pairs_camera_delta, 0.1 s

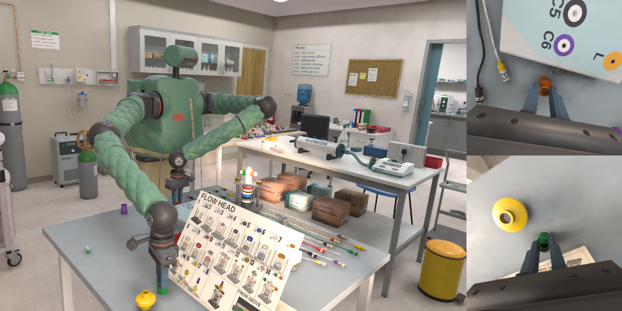R -211 374 1001, -5 97 23, -52 -22 82, 19. L -270 221 1624, -5 97 23, -69 13 -71, 20. Base. Camera 642, 5 -97 -23

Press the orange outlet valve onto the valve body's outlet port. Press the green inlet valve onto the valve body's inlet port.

R: position x=-2 y=-23 z=-3 rotation rx=+0.1 ry=+0.1 rz=-0.2 grip=-8 | L: position x=+4 y=-23 z=-3 rotation rx=+0.3 ry=-0.5 rz=+0.2 grip=-9 | base forward=+0 left=+0 turn_left=+0.0
